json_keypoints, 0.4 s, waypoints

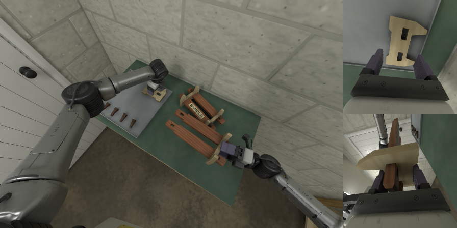R 372 -159 158, 16 99 -1, -1 -1 -100, 55. L 653 231 83, 9 25 -96, 95 -30 1, 74. Base. Head 15 64. Camera 220 16 701, 42 11 -90, 25 -97 0
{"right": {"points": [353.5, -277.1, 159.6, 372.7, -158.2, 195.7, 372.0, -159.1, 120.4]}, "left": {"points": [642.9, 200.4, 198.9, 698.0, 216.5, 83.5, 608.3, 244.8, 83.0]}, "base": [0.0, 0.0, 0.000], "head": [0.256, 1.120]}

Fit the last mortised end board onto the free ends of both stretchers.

{"right": {"points": [353.9, -277.1, 158.9, 372.9, -158.5, 191.4, 372.4, -158.6, 125.9]}, "left": {"points": [646.0, 207.4, 176.0, 700.3, 222.8, 60.2, 610.9, 251.9, 60.3]}, "head": [0.254, 1.120]}
